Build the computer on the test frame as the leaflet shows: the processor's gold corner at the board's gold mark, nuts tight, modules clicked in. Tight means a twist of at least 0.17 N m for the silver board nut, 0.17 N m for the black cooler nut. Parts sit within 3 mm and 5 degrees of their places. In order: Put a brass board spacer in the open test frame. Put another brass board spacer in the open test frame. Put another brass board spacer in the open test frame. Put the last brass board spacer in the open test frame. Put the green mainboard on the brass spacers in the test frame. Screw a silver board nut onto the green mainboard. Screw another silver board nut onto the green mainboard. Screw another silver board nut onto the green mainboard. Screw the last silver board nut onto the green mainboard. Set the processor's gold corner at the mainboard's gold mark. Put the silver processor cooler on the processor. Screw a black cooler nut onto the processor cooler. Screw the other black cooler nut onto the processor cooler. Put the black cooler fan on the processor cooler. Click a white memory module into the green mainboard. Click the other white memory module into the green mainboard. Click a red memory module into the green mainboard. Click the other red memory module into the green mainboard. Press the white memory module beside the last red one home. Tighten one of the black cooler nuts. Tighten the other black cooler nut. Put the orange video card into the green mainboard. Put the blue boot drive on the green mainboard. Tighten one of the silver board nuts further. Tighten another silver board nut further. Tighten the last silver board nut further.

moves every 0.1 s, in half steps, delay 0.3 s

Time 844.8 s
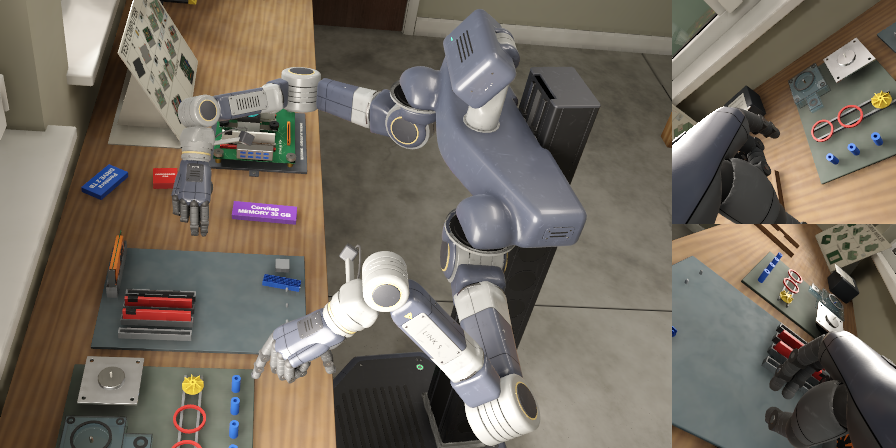C542 R463798570500599487504487401015t515532624i524562626m506562625r490540566l479539560e511764657 L516764454500600499598501519072t515513623i515394623m506457574r490460566l479461559e599764442

R465500420e466480417
R465502420
R469508422
R473526431
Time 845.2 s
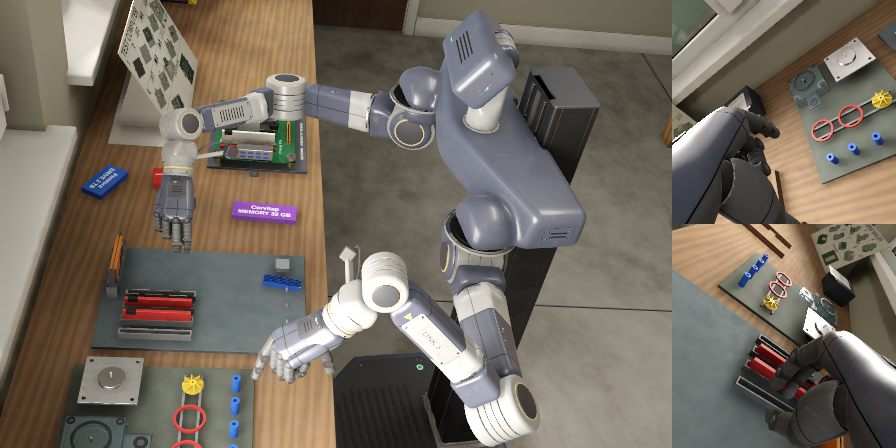C542 R456797552501599488504488401015t515532624i524562626m506562625r490540566l479539560e503761640 L516764454500600499598501519072t515513623i515394623m506457574r490460566l479461559e599764442

R478542445
R487550470
R496546491
R500528500
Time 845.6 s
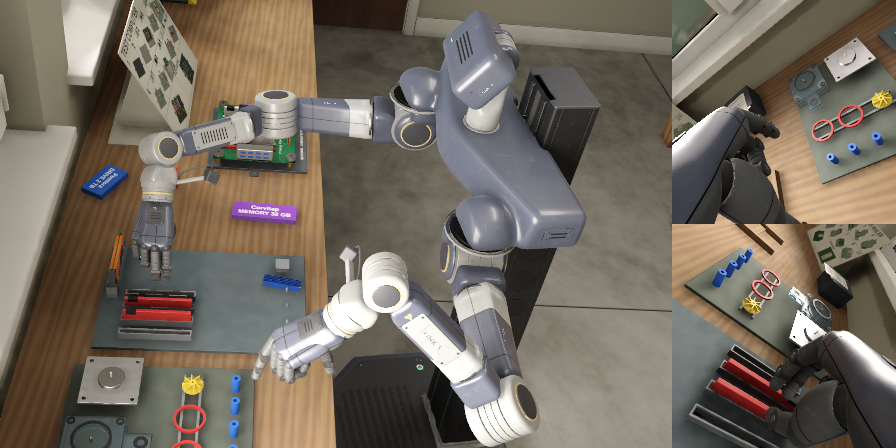C542 R449803536501599488504488401015t515532624i524562626m506562625r490540566l479539560e500762621 L516764454500600499598501519072t515513623i515394623m506457574r490460566l479461559e599764442

hold
hold
hold
R502498503
